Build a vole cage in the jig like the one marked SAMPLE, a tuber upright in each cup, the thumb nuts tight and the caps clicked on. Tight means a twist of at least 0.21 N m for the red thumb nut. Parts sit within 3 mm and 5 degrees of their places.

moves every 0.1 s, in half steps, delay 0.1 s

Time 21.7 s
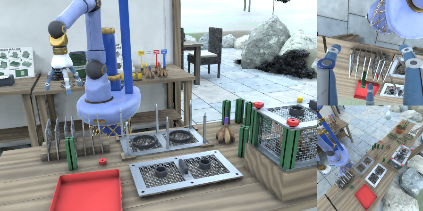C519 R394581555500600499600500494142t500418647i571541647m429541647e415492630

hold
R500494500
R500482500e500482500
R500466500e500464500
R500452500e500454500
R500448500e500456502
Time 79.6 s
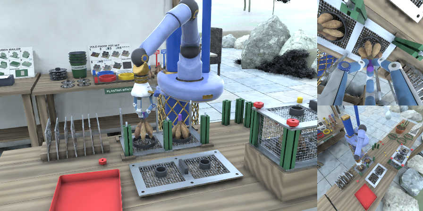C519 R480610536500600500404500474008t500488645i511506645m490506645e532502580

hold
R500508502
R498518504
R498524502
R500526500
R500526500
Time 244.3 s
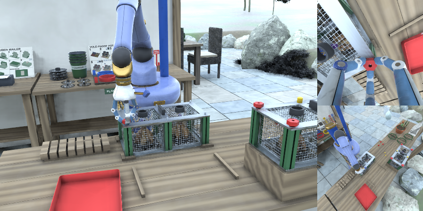C519 R466604511500600500421500439023t500481646i517510645m483510646e471489573

R500498500500614500500
R500498500500614502500
R500498500500616502500
R500498500500614502500
R500498500500614502500
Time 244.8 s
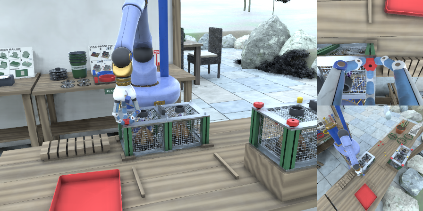C519 R466605510500600500407500537023t500481645i517510645m483510646e478490572

R500498500500616502500
R500498500500616502500
R500498500500614502500e528506497
R500498500500606502500t500514493i482490490m519488489
R500498500500580500500t500503499i495497498m505497498e536510497
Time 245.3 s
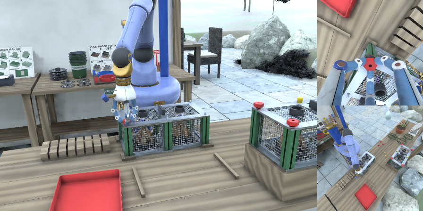C519 R466605510500600500485500599023t500481645i517510645m483510646e487492571

R502498500500550500500t500499500i501500500m499500500e540512494
R502498500500524500500t500499500i501501500m499500500
R500500500t500498500i501501500m498500500
Rt500498499i500501499m498501499
Rt500493500i505504500m493503500
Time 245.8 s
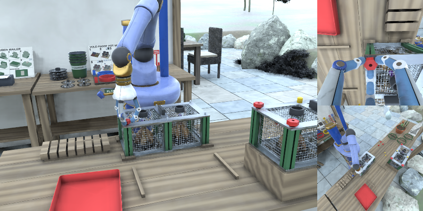C519 R466604510501600500528500596028t500478646i520511646m481511646e493493570

Rt500491500i507505500m491505500
Rt500492501m493504501
hold
R500498500500494500500
R500496500500480500500m499500500
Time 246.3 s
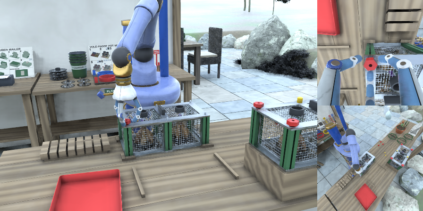C519 R466605510500600500527500596046t500469646i527515646m473516646e493493570

R500494500500456500500
R498496500500424500500
R500498500500398500500
R500500500500388500500
R500498500500386500500
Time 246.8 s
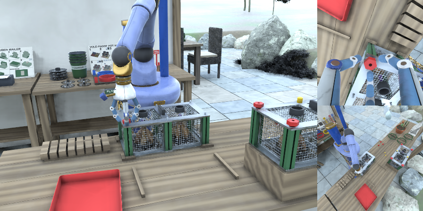C519 R466604510500600500476500597047t500469646i527516646m472516647e489492571

R498498500500386498500
R498500502500386498500
R500500500500388498500
R502498500500386500500
R500498500500386500500
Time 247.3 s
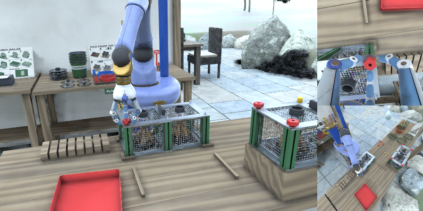C519 R466604510500600500404500529047t500469646i527516646m472516647e481490572

R500500500500386498500
R500500500502388498500
R500500500502386500500
R500500500500386500500
R500500502500386498500e462500506
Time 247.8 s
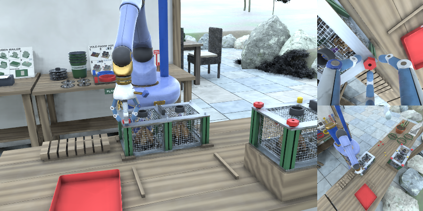C519 R466604510500600500427500432047t500469646i527516646m472516647e473489573

R498500502502388498500
R498500500502386500500
R500500500500388500500
R502500500500388498500
R500500500502386498500
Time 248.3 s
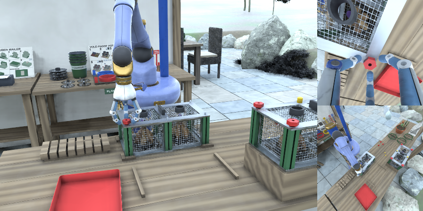C519 R466604510500600500521500402047t500469646i527516646m472516647e465490574

R500500500502386500500
R500498500500388500500
R500500500500386498500
R500502500502386498500e460512502
R500502500500392500500t500503500i498499500m503498500
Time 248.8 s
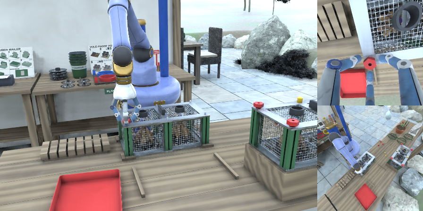C519 R466603510500600500595500468047t500469646i527516646m472516647e457491574

R500502500500414500500t500509500i493496500m508495500
R500504502500440500500t500512500i491495500m510494500
R500502500500470500500t500510500i491495500m509495500
R500500500500496500500t500505498i494496498m507496497
R500500500500520500500t500512494i485491492m516491491
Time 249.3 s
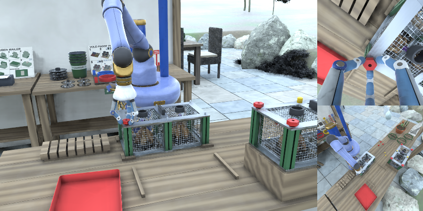C519 R466604510500600500594500534028t500479647i520512646m481511647e451493575

R500500500500546500500t500518490i478487486m523487485
R500498500500578500500t500520489i477488485m524486484
R500498500500602500500t500522487i473486482m526484481
R500498500498614500500t500524486i471484479m529482478
R502498500498616502500t500524486
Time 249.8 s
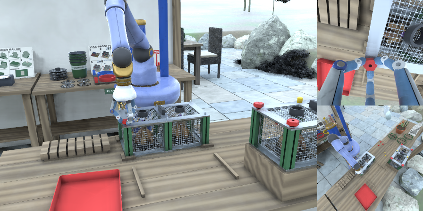C519 R466605510500600500599500484023t500481645i518510645m483510645e455492574

R502496500500616502500
R502496500500614500500
R500498500500614500500
R500498500500616500500e526496500
R502496500500616502500
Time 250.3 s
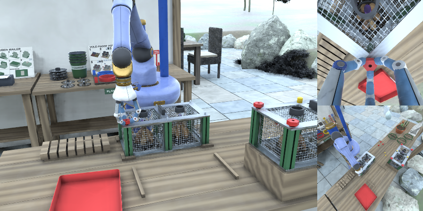C519 R466605510500600500535500406022t500481645i517509644m483510645e464490573

R502496500498616502500
R502498500498614502500
R500498500500614500500
R500498500500616500500
R500498500500614502500
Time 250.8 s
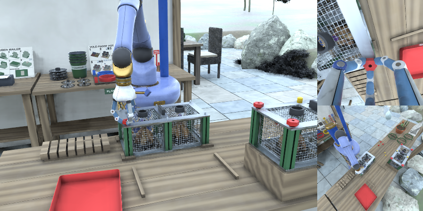C519 R466605511500600500436500423022t500481645i517510644m483510645e472490572

R500498500500616502500
R500498500500614502500
R500498500498614502500m529481478
R500498500498616502500e526502500
R500498500500616500500
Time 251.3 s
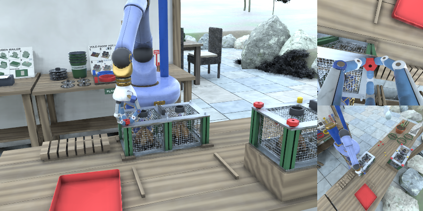C519 R466605511500600500401500516022t500481645i517510644m483510645e480490571

R500498498500616500500
R500498500500614502500
R500498500500614502500
R500498500500616500500
R500498500500606500500t500516492i480489488m520486487
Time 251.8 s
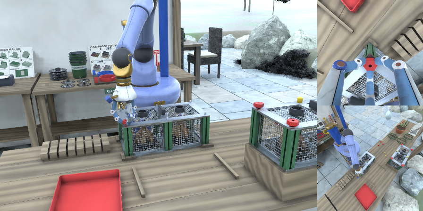C519 R466605511500600500465500594022t500481645i517510644m483510645e488492570

R500498500500580502500t500504499i495497498m505496498
R500498500500550502500t500499500i501500500m499500500
R500498500500524500500t500499500i501500500m499500500
Rt500498499i501501499m499500499
Rt500498499i501501499m498500499
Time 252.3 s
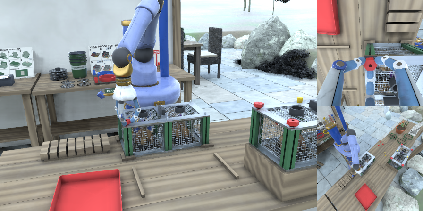C519 R465605511500600500527500596027t500479646i520510645m482511646e494494570

Rt500492500i506504500m493504500
Rt500492501i507505501m491505501
Rt500493501m493504501
R500498500500496500500t500496501i504502501
R500496500500480500500i502501501
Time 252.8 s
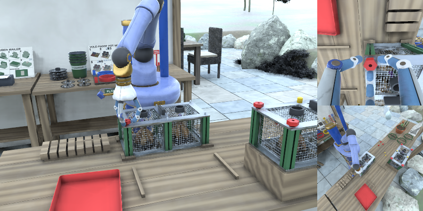C519 R465605510500600500527500596043t500470646i526515645m474515646e494494570

R500494500500456500500
R500496500500424500500
R500498500500398500500
R500500500500388500500
R500500500500386500500
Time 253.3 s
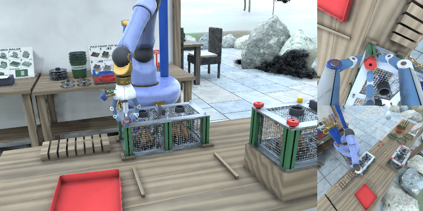C519 R466604510500600500476500597047t500469646i528516646m473515646e490492571

R500498500500388500500
R500498500500386498500
R500500500502388498500
R500500500500388500500
R500500500500388500500
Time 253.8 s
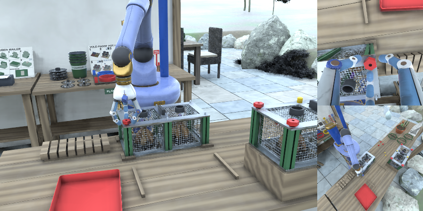C519 R466604510500600500404500530047t500469646i528516646m473515646e482490572

R500498502500386498500
R498500500502386498500
R498500500502388500500
R500500500500388500500
R502500500500388498500
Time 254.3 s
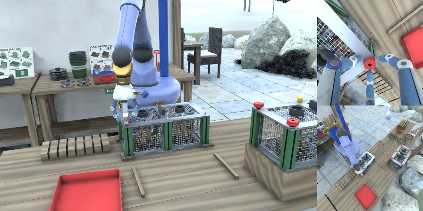C519 R466604510500600500425500433047t500469646i528516646m473515646e474490573

R500500500502388498500
R500500500502386500500
R500500500500386500500
R500498502500388498500
R500498502502388498500
